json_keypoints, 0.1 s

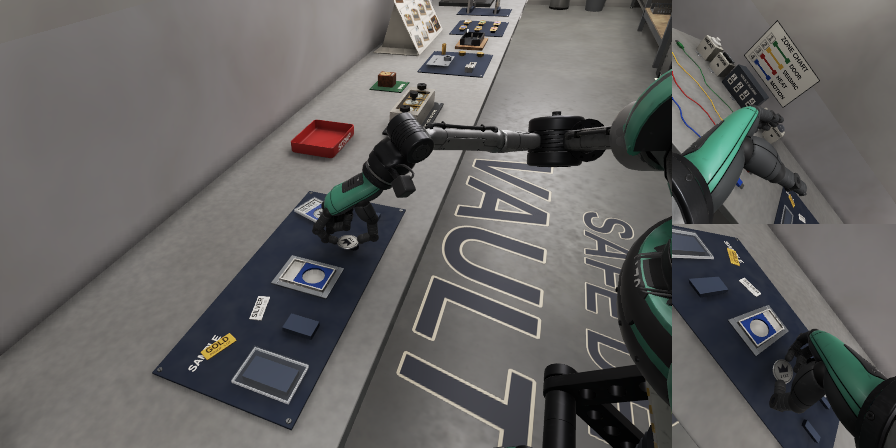R 521 -140 23, 0 0 -100, 93 38 0, 20, tips 17 21 107, 17 69 108, 6 44 68, -10 41 60, -21 40 55. L 354 458 285, 71 -71 -1, -71 -71 3, 96, tips 15 12 123, 21 -106 124, 4 -106 125, -13 -107 122, -28 -104 102. Base. Camera 273 426 523, 34 -73 -59, -92 -40 -5
{"right": {"points": [522.0, -139.8, 143.0, 502.8, -147.2, 23.1, 540.1, -132.0, 23.0], "thumb": [17.0, 21.0, 106.6], "index": [17.0, 68.7, 108.1], "middle": [6.0, 43.8, 67.7], "ring": [-9.7, 41.3, 60.1], "little": [-21.3, 40.2, 54.6]}, "left": {"points": [268.9, 542.7, 286.7, 312.7, 416.9, 287.1, 394.7, 498.8, 283.7], "thumb": [15.0, 12.0, 123.1], "index": [21.1, -105.6, 124.2], "middle": [4.0, -106.2, 125.3], "ring": [-12.6, -106.9, 121.5], "little": [-28.1, -104.4, 102.2]}, "base": [0.0, 0.0, 0.000]}

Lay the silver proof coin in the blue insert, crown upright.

{"right": {"points": [526.0, -126.7, 144.7, 508.3, -130.0, 24.6, 544.4, -121.5, 24.8], "thumb": [16.6, 22.1, 105.7], "index": [17.4, 64.8, 106.8], "middle": [6.0, 43.8, 68.4], "ring": [-9.8, 41.5, 59.8], "little": [-20.4, 40.4, 55.1]}, "left": {"points": [268.8, 542.9, 286.7, 312.6, 417.0, 287.1, 394.6, 498.9, 283.6]}, "base": [0.1, 0.2, 0.000]}
